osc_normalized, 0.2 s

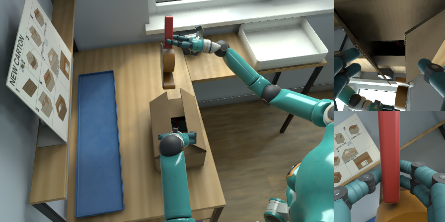R 797 -323 332, 87 44 21, 48 -73 -48, 16, tips 0 -16 144, 12 17 146, -12 17 145. L 583 22 221, 17 -61 -77, 93 36 -8, 79, tips 0 49 146, 12 -48 146, -12 -48 147. Base. Camera 358 524 1144, 28 -51 -81, -89 -45 -2

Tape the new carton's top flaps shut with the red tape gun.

[0.058, -0.089, -0.186, 0.112, 0.130, 0.038, 0.99, 0.000, 0.000, 0.000, 0.000, 0.000, 0.000, 0.000, 0.000, 0.000, 0.003, -0.019, -0.227, -0.004, -0.005, 0.000, -0.26, 0.000, 0.000, 0.000, 0.000, 0.000, 0.000, 0.000, 0.000, 0.000, 0.000, 0.000, 0.000]
